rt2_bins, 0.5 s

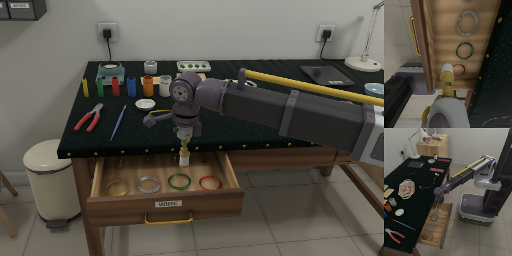R 422 622 167, 0 0 -100, 97 26 0, 0. Camera -288 722 695, 84 -14 -53, -14 -99 4

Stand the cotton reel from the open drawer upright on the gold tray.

0 132 125 141 128 128 128 255
